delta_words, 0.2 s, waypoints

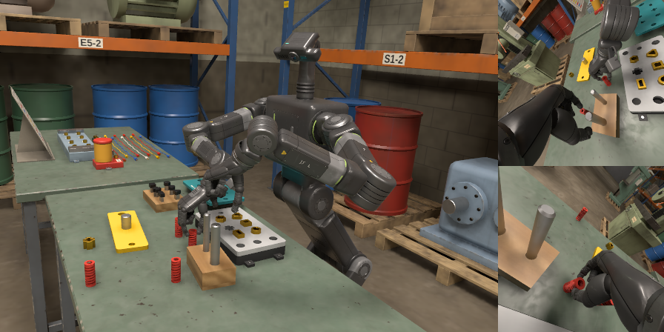R -144 529 1130, 0 100 0, -89 0 -45, 11, tips 15 27 125, 16 62 126, 6 44 74, -10 40 65, -21 39 59. L -42 374 963, 0 100 0, 86 0 -52, 26, tips 15 -18 125, 15 -75 125, 7 -43 74, -10 -40 66, -22 -39 59. Base. Camera 589, 1 27 96, 100 -5 0

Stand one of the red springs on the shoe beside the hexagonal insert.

R right 0 close 11t501517495i502487495m500500497r500500497l501500497 L right 0 close 1t500500500i500501500m500500500r500500499l500500499 B500500500
